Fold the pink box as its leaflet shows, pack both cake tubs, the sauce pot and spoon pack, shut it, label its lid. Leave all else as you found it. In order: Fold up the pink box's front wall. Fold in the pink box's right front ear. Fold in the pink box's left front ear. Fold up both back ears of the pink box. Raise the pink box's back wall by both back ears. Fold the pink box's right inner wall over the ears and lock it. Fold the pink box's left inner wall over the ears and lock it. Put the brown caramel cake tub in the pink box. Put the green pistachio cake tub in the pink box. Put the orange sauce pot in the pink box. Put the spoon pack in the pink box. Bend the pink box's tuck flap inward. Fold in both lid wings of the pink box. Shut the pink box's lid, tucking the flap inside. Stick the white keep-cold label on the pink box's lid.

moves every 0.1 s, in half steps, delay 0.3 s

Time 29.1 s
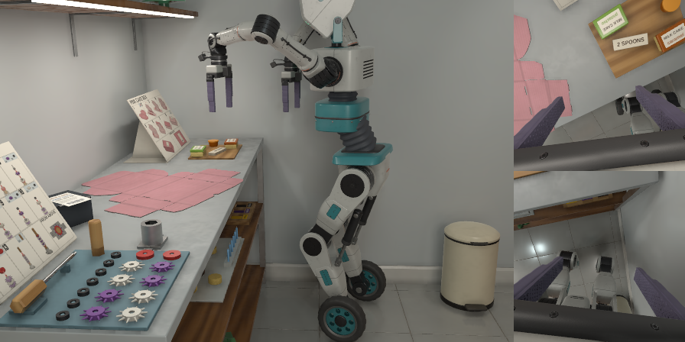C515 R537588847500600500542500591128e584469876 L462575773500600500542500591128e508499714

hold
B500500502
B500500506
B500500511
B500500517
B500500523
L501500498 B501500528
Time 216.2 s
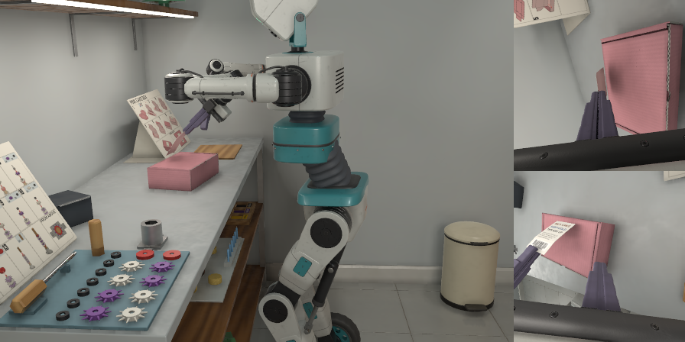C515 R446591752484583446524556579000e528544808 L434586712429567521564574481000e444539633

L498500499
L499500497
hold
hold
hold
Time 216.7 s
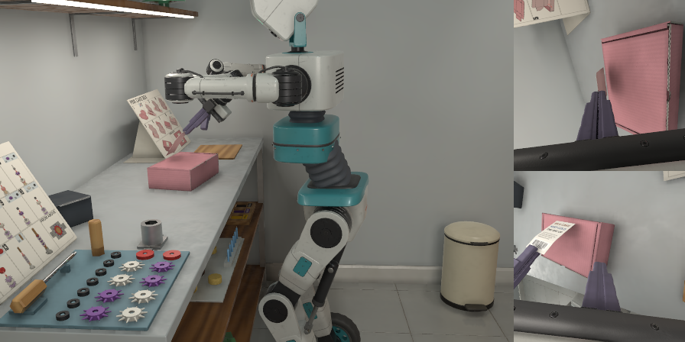C515 R446591753484583446524556579000e528544808 L434586712429567521564574481000e444539633

R484504470 L502516501
R465508441e454498480 L505532498
R456512431e444498474 L513536494
R455514433e448498473 L522534493
R456518436e446508468 L526536493500502500500
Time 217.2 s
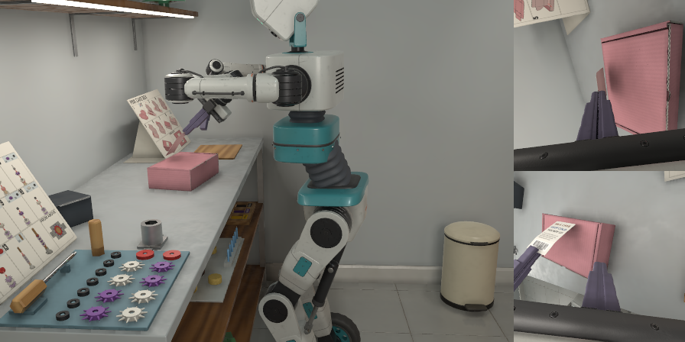C515 R444591750484583446524556579000e526544808 L434587712429567521564574481000e444539633

R456518436e447510464 L524536492
R461524434e452510464 L522540493
R468528434e457508466 L519542495
R475534432 L512540496
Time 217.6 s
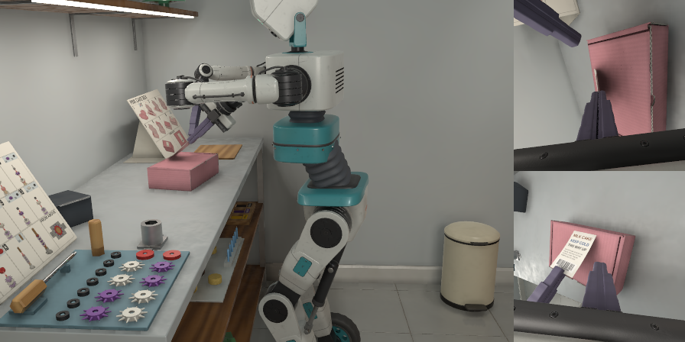C515 R434595735485583446524556579000e514544801 L438595710429567521564574481000e444544634

R480540436 L507532498
R488546459 L504518500
R494548483
R498530495
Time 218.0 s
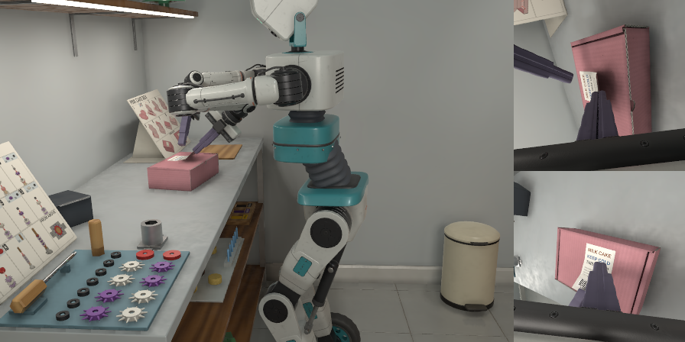C515 R427601720485583446524556579000e503547793 L442604709429567521564574480000e445549635

R505508498
R527488491
R551480485
R540494490
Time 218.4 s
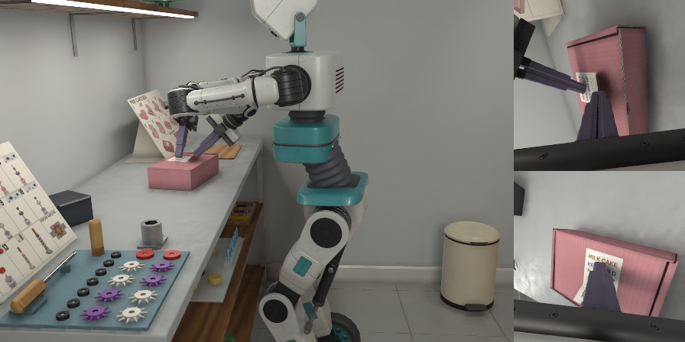C515 R425609714485583446524556579000e500551789 L442606709428566521564575481000e445550636

R519518495 L500502500499500497512
R505520498500500500500
L498502499500500500500
hold
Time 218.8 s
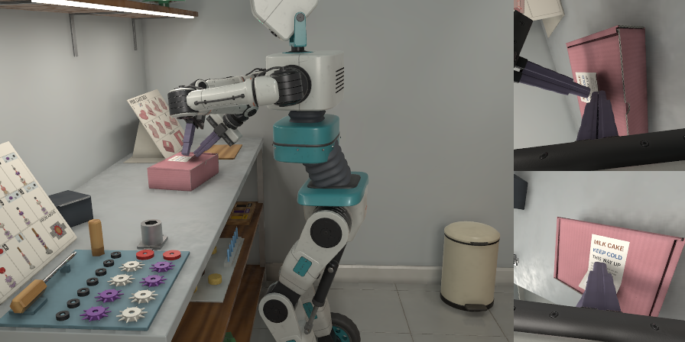C515 R433608712484583446524556579000e504550793 L443606709429567521564575481000e445550636

hold
hold
L498500499500500500506
hold
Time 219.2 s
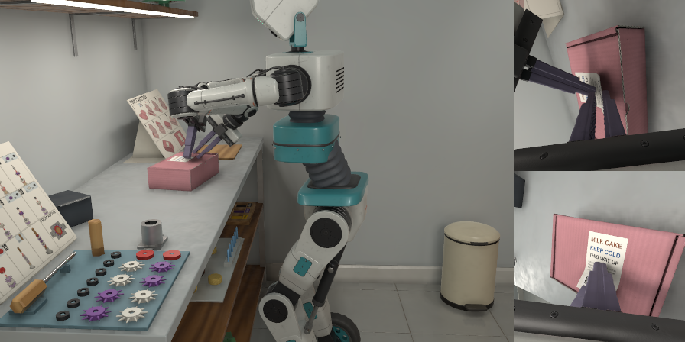C515 R434610712484583446523556579000e505551793 L443607709429567521564574481012e445551636

L500498496
L493498474e494486476
L485496449e490482449
L483496438
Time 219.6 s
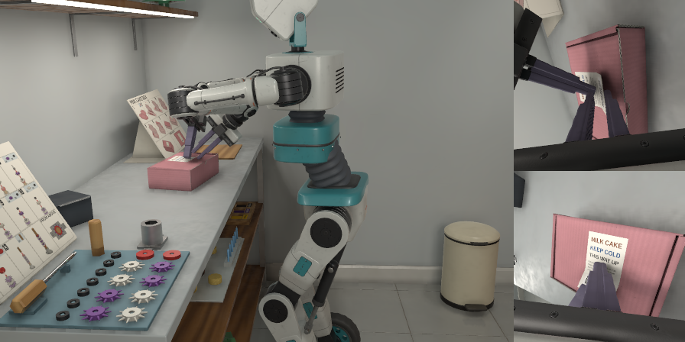C515 R434610712484583446523556579000e505551793 L442607709429567521564574481018e445550635

R502500501 L482494437499500497513
R506486500 L476482435495500485500
R514472497 L471466431491500473522
R532476489e512482513 L470460435489500468500
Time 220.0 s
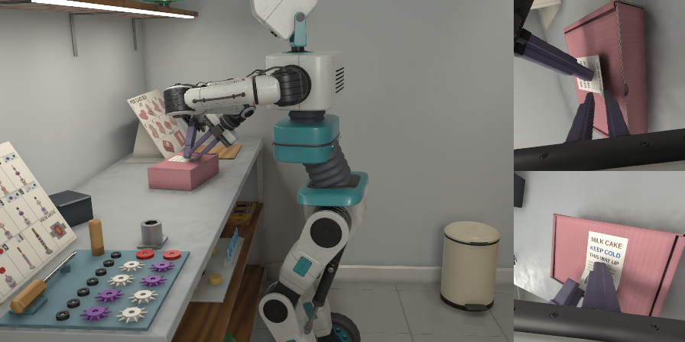C515 R434610712484583446523556579000e505551793 L440606699429567522564574481018e443548626

R547496484e521490519 L473464447490498470500
R534520490e512504509 L484478470494498483500
R510532495 L495492492
R500524500 L498500499500500500500
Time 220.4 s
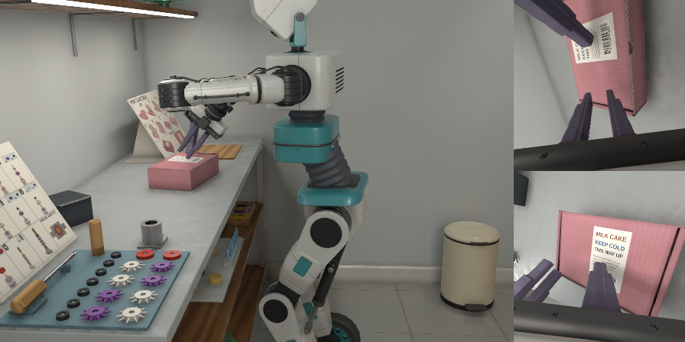C515 R437606711484583447524556579000e506549795 L434600684442579518576561477037e445540603

hold
hold
hold
hold
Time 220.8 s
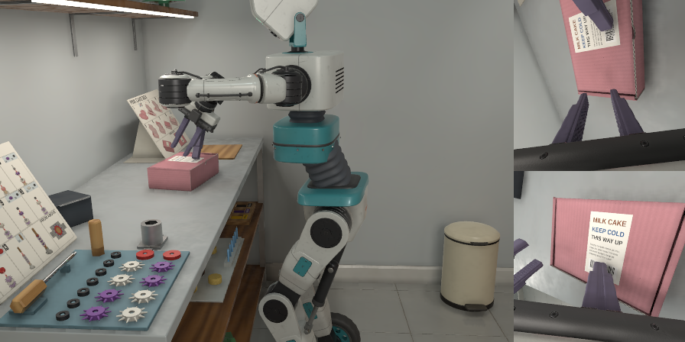C515 R442610709484583446523556579000e508550796 L432596681448584516580554476040e446537598

hold
R504470517501500498510 L494494487501496496503
R509438538501500498525 L489486472502492494508
R515432562 L481476454505490493500
R523448580500500500540 L476472441506486490513
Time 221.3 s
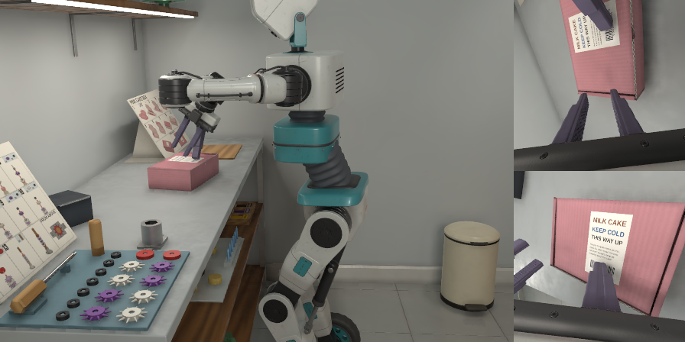C515 R442610709484583446523556579000e508550796 L432597681448584516580555476040e446537598

R524454587500500500535 L472468433507482488500
R524454589500500500531e557474531 L472466433506482490506
R524452587 L472468433506482490500
R522456581 L475470439504484489500
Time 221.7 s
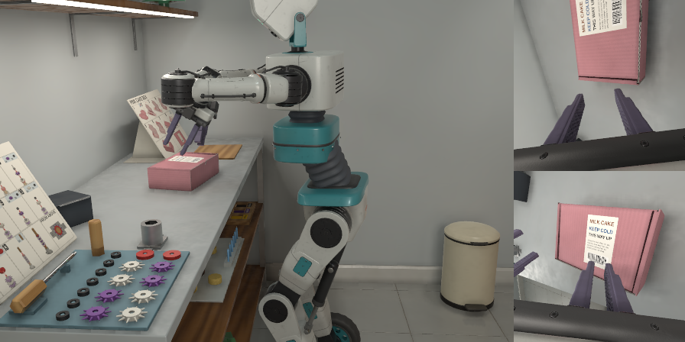C515 R445597722484583446524556579029e517545803 L428592671452586514585550484054e450536587

R513474550 L484482464503490493500
L494496489
hold
L500500500
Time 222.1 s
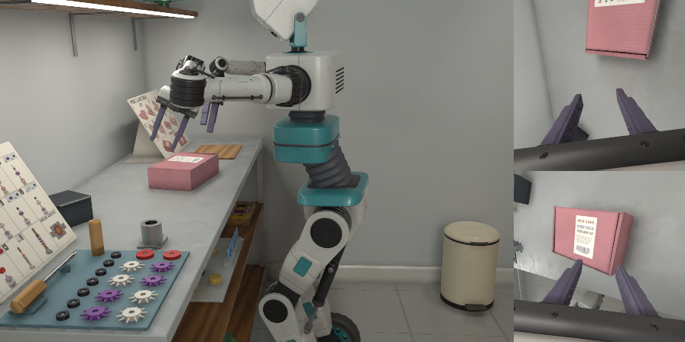C515 R450587741483583446524556579060e529541809 L422585656458590513590543498060e458534574

hold
hold
hold
hold
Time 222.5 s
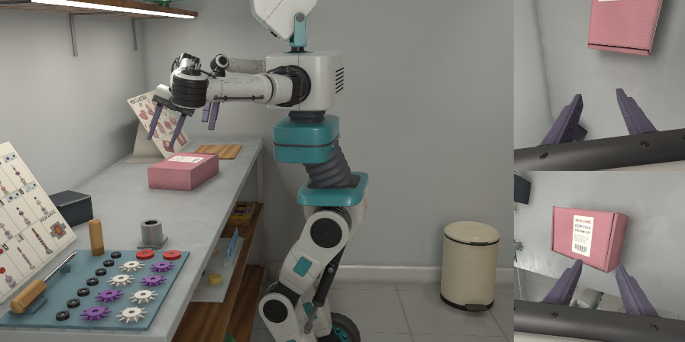C515 R451586743484583446524556579060e530541809 L421584655458590513591542500060e459534573

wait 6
L502500501
hold
hold
hold
hold
hold
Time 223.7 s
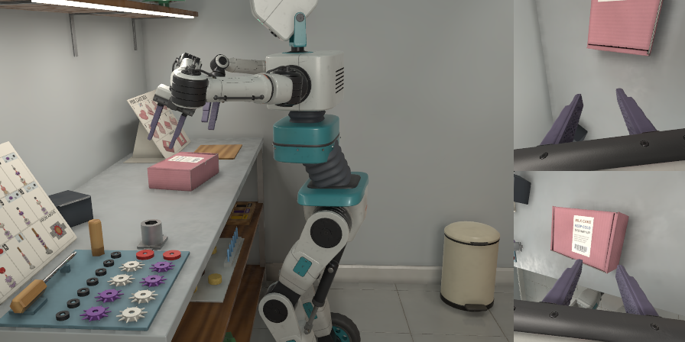C515 R451586743484583446524556579060e530541809 L422584655458590513591542500060e459534573

hold
hold
hold
hold
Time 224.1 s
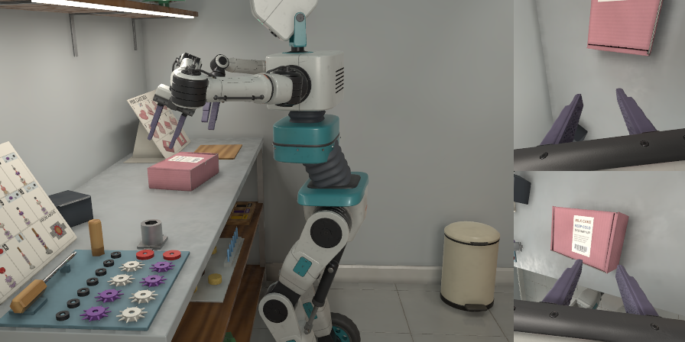C515 R451586743484583446524556579060e530541809 L422584655458590513591542500060e459534573

done
